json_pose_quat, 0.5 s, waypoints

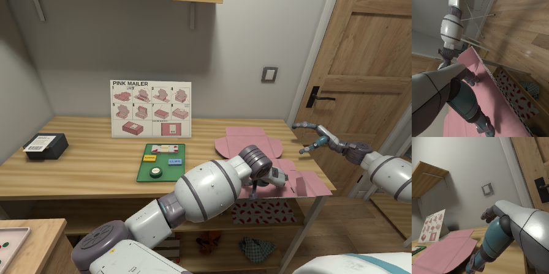R 898 -216 93, 22 88 -42, 87 1 49, 119, tips 21 -14 152, 30 130 153, 6 130 154. L 655 33 36, 54 6 -84, -1 100 7, 119, tips 21 14 152, 30 -130 153, 6 -130 155. Base. Camera 89 338 649, 82 -9 -56, -7 -100 6
{"right": {"position": [0.898, -0.216, 0.093], "rotation": [0.199, -0.493, -0.682, -0.501], "gripper": 0.119, "thumb": [0.021, -0.014, 0.152], "index": [0.030, 0.130, 0.153], "middle": [0.006, 0.130, 0.154]}, "left": {"position": [0.655, 0.033, 0.036], "rotation": [0.283, 0.005, 0.959, 0.033], "gripper": 0.119, "thumb": [0.021, 0.014, 0.152], "index": [0.030, -0.130, 0.153], "middle": [0.006, -0.130, 0.155]}, "base": [0.000, 0.000, 0.000]}

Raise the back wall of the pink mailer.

{"right": {"position": [0.970, -0.217, 0.033], "rotation": [0.264, -0.631, -0.552, -0.477], "gripper": 0.118, "index": [0.030, 0.129, 0.153]}, "left": {"position": [0.658, 0.033, 0.027], "rotation": [0.285, 0.005, 0.958, 0.031], "thumb": [0.022, 0.014, 0.152], "index": [0.029, -0.130, 0.154], "middle": [0.006, -0.130, 0.154]}}
